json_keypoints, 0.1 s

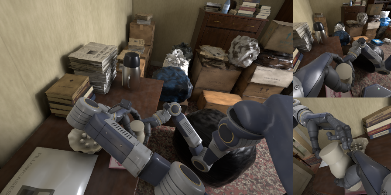R 436 -212 140, 17 89 -42, 98 -19 1, 56, tips 15 13 124, 20 81 125, 5 85 125, -13 87 121, -28 86 109. L 439 -226 227, -57 -2 -82, -5 100 0, 74, tips 15 -2 124, 23 -90 126, 6 -92 125, -10 -41 61, -22 -40 56. Camera 394 149 676, 4 -79 -62, -99 -12 10
{"right": {"points": [415.9, -318.4, 190.5, 399.3, -204.7, 139.3, 473.5, -218.7, 139.9], "thumb": [15.5, 12.5, 124.3], "index": [20.4, 81.1, 125.0], "middle": [4.5, 84.9, 125.2], "ring": [-12.9, 87.4, 121.3], "little": [-27.8, 85.8, 109.2]}, "left": {"points": [507.0, -223.2, 325.4, 436.8, -178.9, 226.7, 441.2, -272.9, 226.3], "thumb": [15.4, -2.0, 124.3], "index": [23.5, -90.4, 125.5], "middle": [6.5, -91.7, 125.4], "ring": [-9.8, -41.1, 61.0], "little": [-21.7, -39.9, 56.4]}}

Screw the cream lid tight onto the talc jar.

{"right": {"points": [415.7, -318.4, 191.1, 406.2, -206.2, 139.8, 466.1, -217.4, 140.3], "thumb": [18.5, 56.5, 111.3], "index": [20.7, 58.7, 121.3], "middle": [4.2, 71.3, 122.9], "ring": [-12.2, 80.7, 121.2], "little": [-26.9, 83.5, 109.8]}, "left": {"points": [501.6, -221.5, 328.8, 434.8, -180.1, 227.1, 442.2, -271.9, 226.5], "thumb": [15.5, -3.0, 124.3], "index": [23.5, -90.1, 125.5], "middle": [6.0, -90.1, 125.4], "ring": [-9.8, -40.5, 65.0], "little": [-21.2, -39.4, 58.1]}}
